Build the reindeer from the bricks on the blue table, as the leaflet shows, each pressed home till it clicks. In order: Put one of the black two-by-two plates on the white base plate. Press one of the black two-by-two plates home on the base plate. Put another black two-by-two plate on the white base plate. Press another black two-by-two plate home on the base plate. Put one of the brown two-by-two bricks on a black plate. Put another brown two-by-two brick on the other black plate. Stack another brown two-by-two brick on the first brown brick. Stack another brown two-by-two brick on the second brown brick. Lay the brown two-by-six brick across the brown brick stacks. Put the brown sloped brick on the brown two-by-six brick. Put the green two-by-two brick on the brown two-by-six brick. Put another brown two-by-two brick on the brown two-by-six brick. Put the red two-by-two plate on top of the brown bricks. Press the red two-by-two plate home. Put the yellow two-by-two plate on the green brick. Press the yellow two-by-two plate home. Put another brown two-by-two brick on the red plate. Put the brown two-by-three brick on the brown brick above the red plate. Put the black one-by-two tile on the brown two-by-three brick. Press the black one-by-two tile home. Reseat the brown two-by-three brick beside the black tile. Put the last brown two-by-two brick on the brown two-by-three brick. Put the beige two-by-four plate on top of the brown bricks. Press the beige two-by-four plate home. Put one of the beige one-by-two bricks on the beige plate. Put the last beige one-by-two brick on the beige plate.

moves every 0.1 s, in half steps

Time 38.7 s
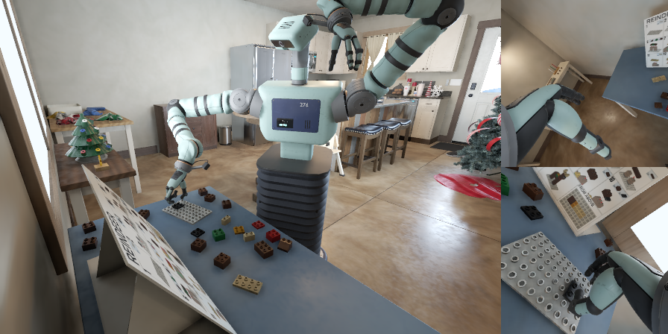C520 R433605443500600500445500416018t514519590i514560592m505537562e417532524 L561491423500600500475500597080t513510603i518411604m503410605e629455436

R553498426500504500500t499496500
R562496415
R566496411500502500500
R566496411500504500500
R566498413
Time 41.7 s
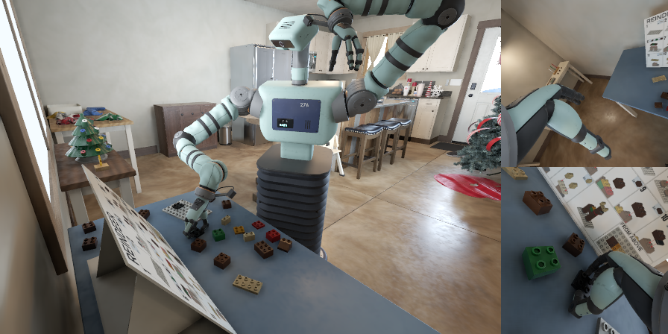C520 R458614406500600500441500419019t513517590i514561591m505537562e432560488 L561491423500600500475500597080t513510603i518411604m503410605e629455436

Ri500496501
Rt500498500i500500501
Rt500506499i500496499m500500499
Rt501512498i502492497m500500497
Rt501514496i502488495
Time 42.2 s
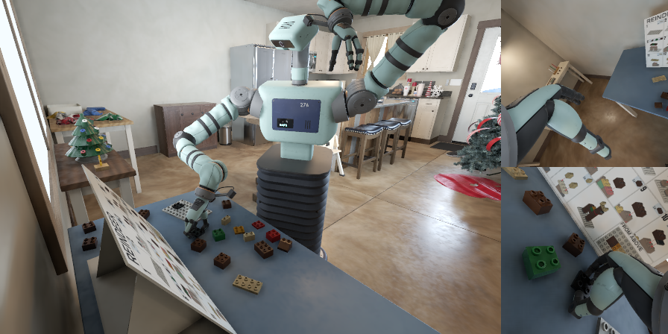C520 R458614406500600500441500419017t513518590i514558590m505537561e432560488 L561491423500600500475500597080t513510603i518411604m503410605e629455436

Rt501512497m500500497
Rt502514496i502487495m500500497
hold
Rm500500497
hold
R500498500
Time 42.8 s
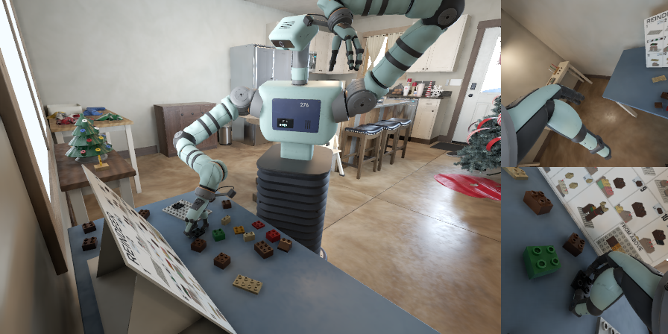C520 R458614406500600500441500419016t514519590i515558591m505537556e432560488 L561491423500600500475500597080t513510603i518411604m503410605e629455436

R500482502m500500498
R496464510
R486456535
R475462561500498500500m500501498
R469478579498498500500
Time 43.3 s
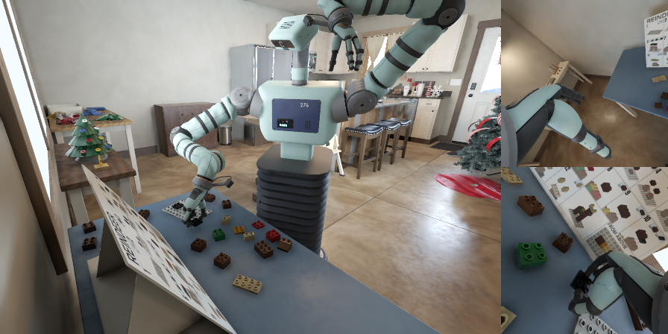C520 R455607413500600500442500419016t514519591i515558591m505537554e427555495 L561491423500600500475500597080t513510603i518411604m503410605e629455436

R464492585498498500500
R462502584500498500500e469458577
R467506579e473454571
R475510561500498500500
R484514541
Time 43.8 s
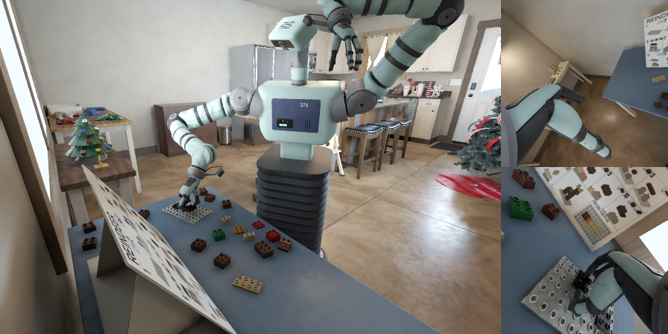C520 R446608434500600498443499418017t514519591i515558591m505538552e419545515 L561491423500600500475500597080t513510603i518411604m503410605e629455436

R493508522
hold
hold
hold
R500502500502496498500
